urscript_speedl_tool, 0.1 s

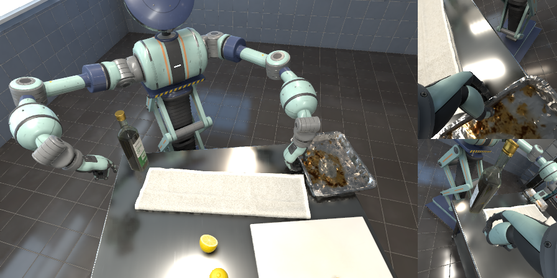R -409 703 500, -17 98 -12, 78 21 59, 0, tips 33 78 94, 29 110 121, 6 40 64, -10 38 59. L 326 817 644, 59 81 8, 80 -59 10, 18, tips 15 -31 125, 21 -64 126, 4 -64 125, -12 -64 122. Camera 842, -4 72 69, 100 5 0

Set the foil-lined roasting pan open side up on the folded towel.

speedl(in_tool([0.000, 0.000, 0.000, 0.00, 0.00, 0.00]), a=5) # right
rq_move(255) # right
set_thumb([0.000, 0.000, 0.000]) # right
set_index([0.000, 0.000, 0.000]) # right
set_middle([0.000, 0.000, 0.000]) # right
set_ring([0.000, 0.000, 0.000]) # right
speedl(in_tool([0.004, -0.009, 0.000, 0.00, 0.00, 0.00]), a=5) # left
rq_move(232) # left
set_thumb([0.001, -0.013, 0.000]) # left
set_index([0.000, 0.024, 0.000]) # left
set_middle([0.000, 0.014, 0.000]) # left
set_ring([0.000, 0.015, 0.000]) # left
